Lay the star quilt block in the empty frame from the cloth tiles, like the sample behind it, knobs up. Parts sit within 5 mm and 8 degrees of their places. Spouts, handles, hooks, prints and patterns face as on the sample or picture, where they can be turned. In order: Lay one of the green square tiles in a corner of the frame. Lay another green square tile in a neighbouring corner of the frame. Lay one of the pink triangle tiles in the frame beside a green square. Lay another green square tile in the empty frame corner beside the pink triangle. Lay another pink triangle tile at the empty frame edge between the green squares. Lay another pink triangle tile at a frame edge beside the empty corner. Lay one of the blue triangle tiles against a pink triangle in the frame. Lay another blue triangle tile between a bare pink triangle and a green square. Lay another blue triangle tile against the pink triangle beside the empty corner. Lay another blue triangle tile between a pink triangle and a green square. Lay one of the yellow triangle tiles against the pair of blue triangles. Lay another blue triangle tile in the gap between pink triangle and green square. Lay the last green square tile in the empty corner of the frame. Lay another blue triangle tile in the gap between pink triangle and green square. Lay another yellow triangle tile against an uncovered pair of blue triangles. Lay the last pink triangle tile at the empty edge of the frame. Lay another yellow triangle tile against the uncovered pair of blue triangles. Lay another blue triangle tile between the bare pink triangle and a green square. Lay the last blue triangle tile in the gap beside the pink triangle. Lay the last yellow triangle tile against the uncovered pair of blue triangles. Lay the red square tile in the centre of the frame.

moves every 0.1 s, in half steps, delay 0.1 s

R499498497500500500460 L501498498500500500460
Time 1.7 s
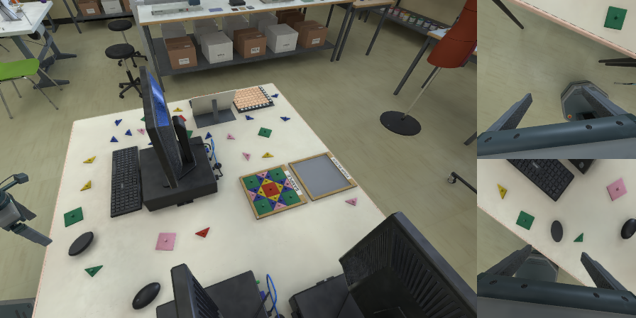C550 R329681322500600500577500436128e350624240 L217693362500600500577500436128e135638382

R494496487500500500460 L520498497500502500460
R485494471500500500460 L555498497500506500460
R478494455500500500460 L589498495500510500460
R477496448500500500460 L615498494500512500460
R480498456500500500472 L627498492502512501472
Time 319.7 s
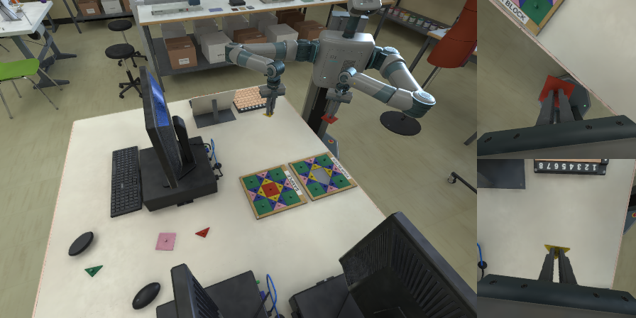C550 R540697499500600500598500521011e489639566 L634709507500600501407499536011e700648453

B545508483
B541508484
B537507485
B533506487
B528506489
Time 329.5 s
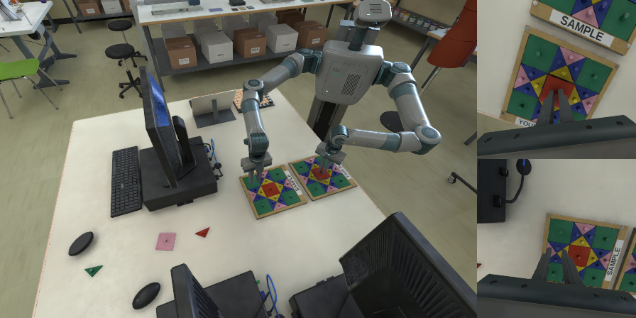C550 R518719399501600500594499535026e516648485 L608732425500600500424500564011e693661417

L501520503
L501514503
hold
hold
hold
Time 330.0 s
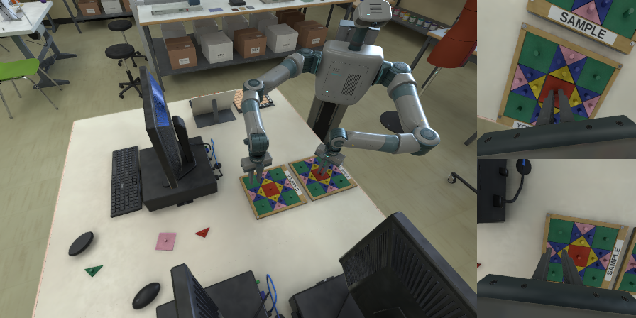C550 R518719399501600500594499535026e516648485 L608735425500600501424499565011e693663417

L502500501500500500510
L502500501500500500506
hold
hold
L501484503
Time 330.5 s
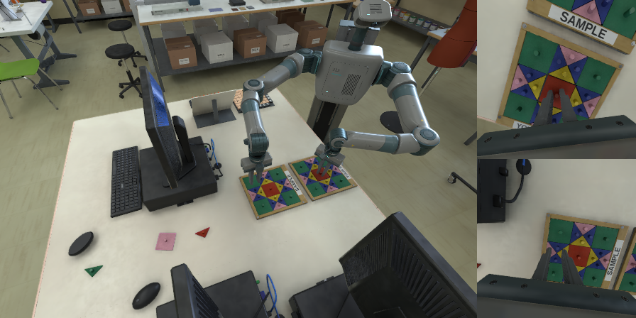C550 R518719399501600500594499535026e516648485 L608735425500600501424500565017e693663417

L502460501
L502434501
L504414501
L505404504500500500509
L509400505e502440494
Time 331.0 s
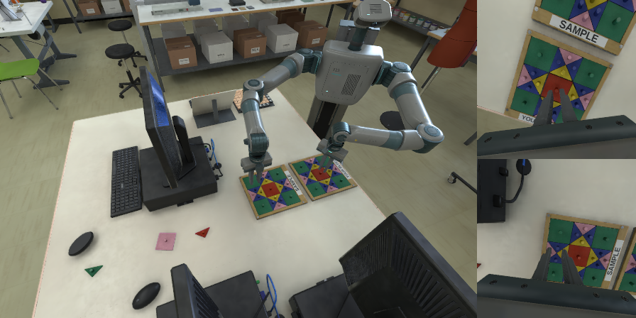C550 R518719399501600500594499535026e516648485 L609722425500600501424500565025e693656416

L514400508
L524402511
L534412517
L550428525
L550452525
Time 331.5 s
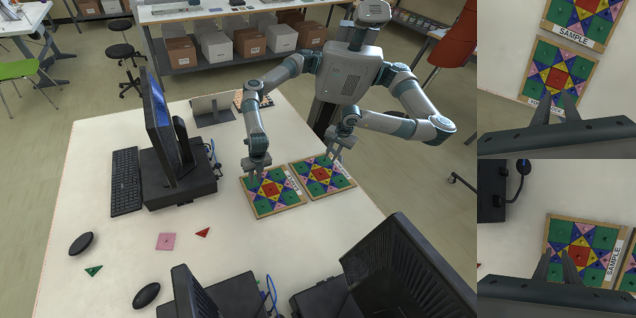C550 R518719399501600500594499535026e516648485 L614703428500600501424500565026e697644416

L536472518
hold
hold
hold
hold
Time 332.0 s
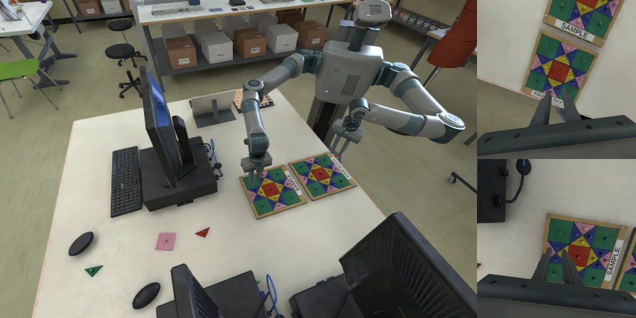C550 R518719399501600500594499535026e516648485 L618700430500600501424499565026e701643415

hold
hold
hold
hold
hold
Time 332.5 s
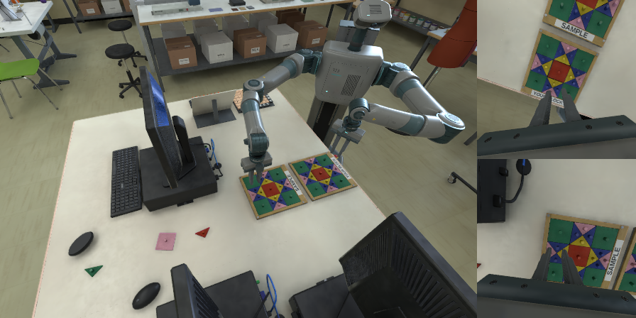C550 R518719399501600500594499535026e516648485 L618700430500600501424500565026e701643415

hold
hold
hold
hold
hold
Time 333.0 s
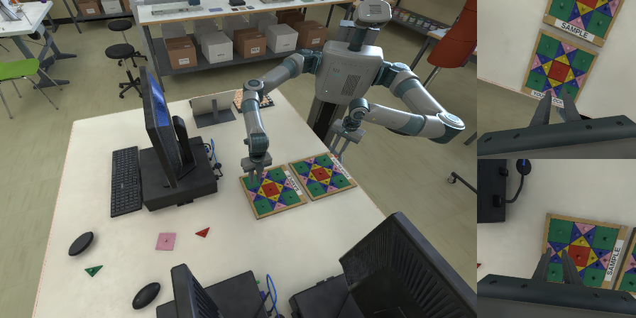C550 R518719399501600500594499535026e516648485 L618700430500600501424500565026e701643415

done
